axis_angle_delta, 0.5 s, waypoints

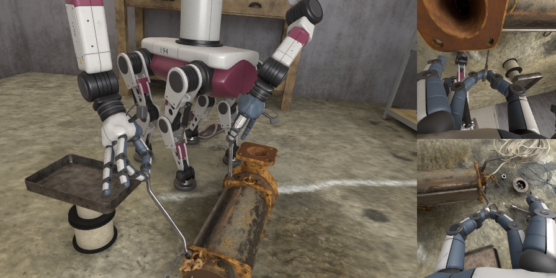R 404 -529 327, 67 5 -74, 26 -95 18, 0, tips 0 -6 143, 23 78 145, 0 5 146, -23 89 140. L 380 -171 315, -27 -31 -91, 38 -90 20, 0, tips 0 6 144, 23 -78 145, 0 -7 147, -23 -78 145. Camera 851 -818 660, -61 68 -41, 72 69 7

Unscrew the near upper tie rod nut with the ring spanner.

right position: -2.5 -0.7 -1.7; rotation: 0.42 0.88 0.24 1.1; thumb: 0.0 2.6 -1.7; index: 0.0 0.0 0.0; middle: 0.0 -4.1 -3.3; ring: 0.0 0.0 0.0
left position: 2.1 0.8 0.0; rotation: 0.40 -0.90 0.19 1.7; thumb: 0.0 -2.7 -1.8; index: 0.0 0.1 0.0; middle: 0.0 4.2 -3.4; ring: 0.0 0.0 0.0
